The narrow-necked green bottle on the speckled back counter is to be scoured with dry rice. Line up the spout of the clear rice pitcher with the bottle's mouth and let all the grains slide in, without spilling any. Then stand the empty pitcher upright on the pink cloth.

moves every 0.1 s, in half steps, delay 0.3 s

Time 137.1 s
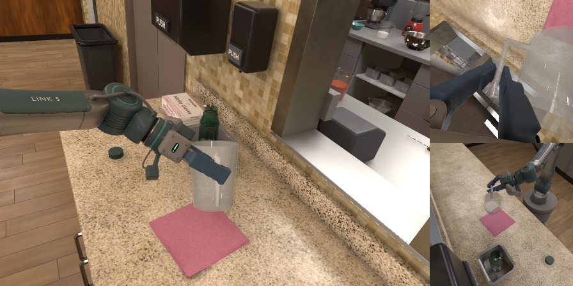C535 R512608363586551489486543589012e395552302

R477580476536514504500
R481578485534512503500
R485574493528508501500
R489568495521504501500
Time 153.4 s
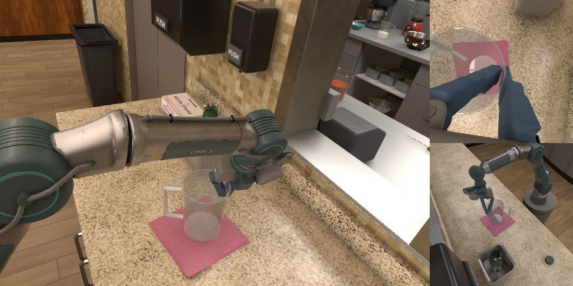C535 R516636386484593534596506528002e441568323

R492516497
R494514498
R496512500
R497506498
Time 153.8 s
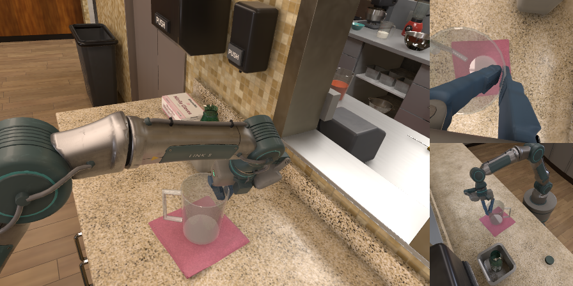C535 R515639386484592535596506528002e440567323

R497502498
hold
hold
hold
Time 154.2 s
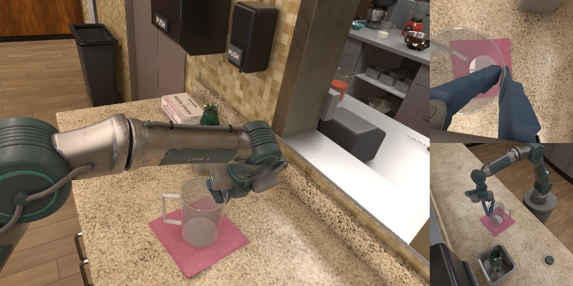C535 R515642386484592534596506528002e440567323

R498500499
R498502499
hold
R497502498
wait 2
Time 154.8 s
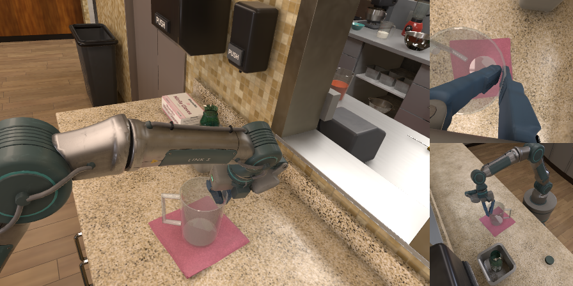C535 R515642386484592534596507528002e441568323

R497502501500500500528
hold
hold
hold
R498498499
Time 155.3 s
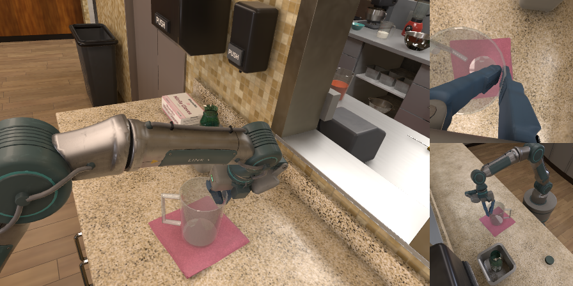C535 R515642386484593534596507528002e441568323

hold
hold
R504498500
R508498503
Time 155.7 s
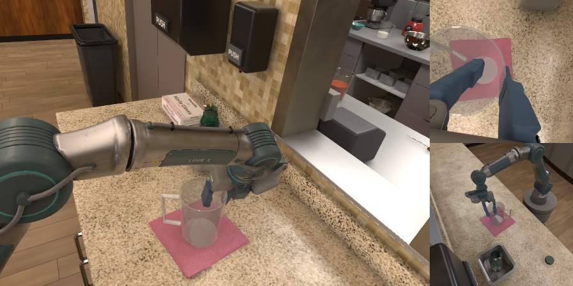C535 R515643386483593534596507528034e441568323

R511498502
R506498502
hold
R498498499
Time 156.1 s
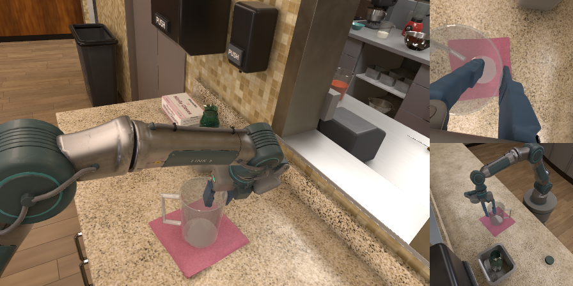C535 R516643387483592534596507528034e442569324

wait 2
R498488499500500500516
R500474500
R500452500
R503432499
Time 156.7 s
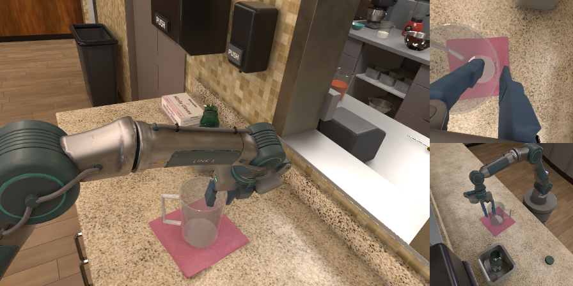C535 R517642387483592534596507528034e443569324

R502414497
R502404497
R498400492
R494402484
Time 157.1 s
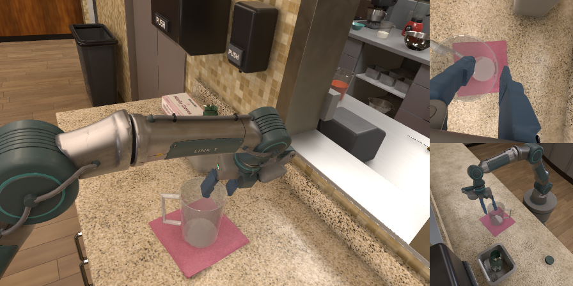C535 R518630387484593534596507528050e442569323

R485410471
R479422463
R476444463
R479468473
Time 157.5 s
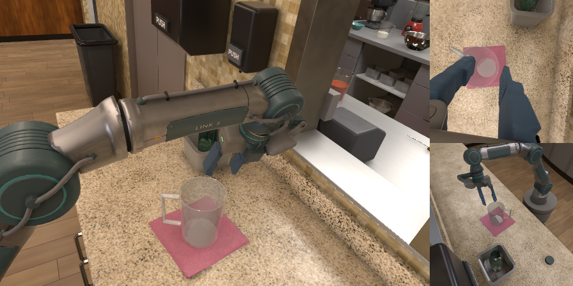C535 R517611384484593534596507528050e443569323

R488488485
hold
hold
hold
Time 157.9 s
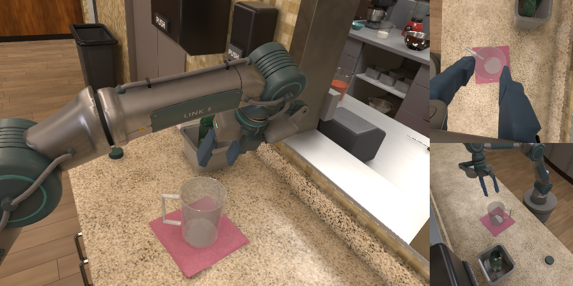C535 R513603378484592534596506528050e439566320

hold
hold
hold
hold
